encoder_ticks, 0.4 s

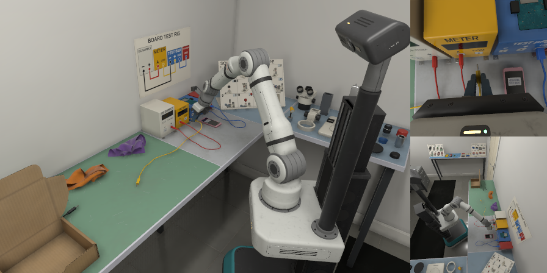R joints 56 33 98 25 28 -45, 455 -511 59, 38 -22 -90, -51 -86 -1, 10. Torso joints 385. Base. Camera 299 905 800, 6 -86 -51, -100 -8 2
2686,2422,3158,2329,2364,1536,10,385,0,0,2048

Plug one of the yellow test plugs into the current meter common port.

2681,2447,3136,2324,2355,1547,0,385,0,0,2048
